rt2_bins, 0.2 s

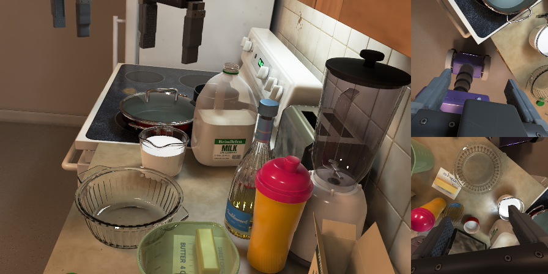R 386 -449 1261, 0 0 -100, 0 100 0, 94. L 422 -79 1218, 0 0 -100, 0 -100 0, 94. Camera -69 -924 1423, 70 57 -44, 67 -74 11

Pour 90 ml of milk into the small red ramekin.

0 128 128 128 128 128 128 109 128 128 128 128 128 128 0
